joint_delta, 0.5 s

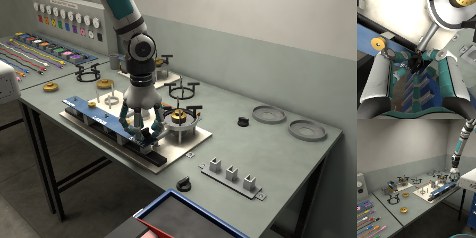R joints 32 36 121 -3 23 86, 425 -231 94, -1 -2 -100, -42 -91 2, 51, tips 0 -33 146, 32 -10 146, 20 27 146, -20 27 147, -32 -10 146. Torso joints 787. Base. Camera -88 -809 589, 65 56 -51, 66 -75 0

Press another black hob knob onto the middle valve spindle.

R555474468511557387505t500497500i502499500m502502500r499502500l498499500 B500500500
